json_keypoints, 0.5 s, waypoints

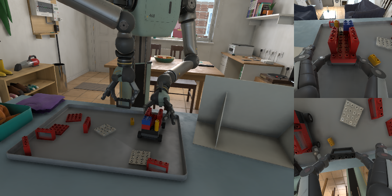R 347 -325 110, -1 -1 -100, -73 -68 1, 56, tips 0 -38 144, 23 87 141, 0 36 146, -23 85 142. L 452 -221 48, 63 -65 -43, -74 -67 -7, 58, tips 0 40 145, 23 -77 145, 0 -36 146, -23 -78 145. Base. Camera 984 -638 410, -76 52 -38, 54 84 6
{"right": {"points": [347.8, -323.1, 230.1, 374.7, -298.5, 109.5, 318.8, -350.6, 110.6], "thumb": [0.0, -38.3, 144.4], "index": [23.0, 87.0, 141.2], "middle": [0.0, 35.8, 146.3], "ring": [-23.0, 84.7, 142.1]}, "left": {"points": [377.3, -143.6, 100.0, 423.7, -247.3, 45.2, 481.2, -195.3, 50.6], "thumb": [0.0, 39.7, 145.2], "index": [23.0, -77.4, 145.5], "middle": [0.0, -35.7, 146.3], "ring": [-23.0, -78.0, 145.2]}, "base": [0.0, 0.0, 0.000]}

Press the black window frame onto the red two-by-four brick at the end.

{"right": {"points": [421.5, -249.1, 263.9, 442.6, -229.5, 143.4, 397.9, -272.3, 144.5], "thumb": [0.0, -4.4, 133.8], "index": [23.0, 83.8, 142.7], "middle": [0.0, -12.4, 125.5], "ring": [-23.0, 78.6, 144.5]}, "left": {"points": [377.7, -144.1, 99.3, 429.2, -242.8, 44.6, 476.0, -200.9, 49.2], "thumb": [0.0, 21.7, 141.8], "index": [23.0, -78.1, 144.9], "middle": [0.0, -8.6, 139.3], "ring": [-23.0, -78.2, 144.9]}, "base": [-0.2, 0.0, 0.000]}
